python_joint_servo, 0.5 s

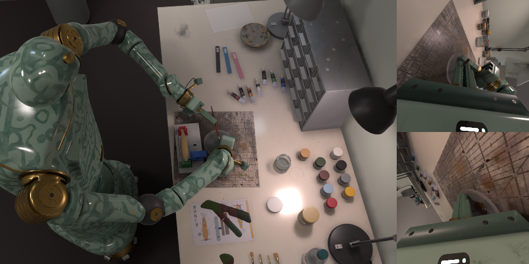R joints 58 2 -58 49 86 -50 -123, 612 79 17, 27 69 -67, -24 -63 -74, 0. L joints 38 47 -60 106 15 -29 121, 552 146 64, 75 -48 -45, 14 -55 82, 4. Torso joints 286. Base. Camera 422 -522 1354, 5 43 -90, 100 -6 3
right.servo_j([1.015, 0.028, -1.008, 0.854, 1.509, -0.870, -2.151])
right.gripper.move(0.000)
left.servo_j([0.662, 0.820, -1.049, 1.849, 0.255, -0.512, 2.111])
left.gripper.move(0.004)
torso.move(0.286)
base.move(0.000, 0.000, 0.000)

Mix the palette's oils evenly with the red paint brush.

right.servo_j([1.016, 0.014, -1.012, 0.825, 1.509, -0.872, -2.162])
left.servo_j([0.686, 0.777, -1.059, 1.826, 0.280, -0.548, 2.098])
left.gripper.move(0.000)
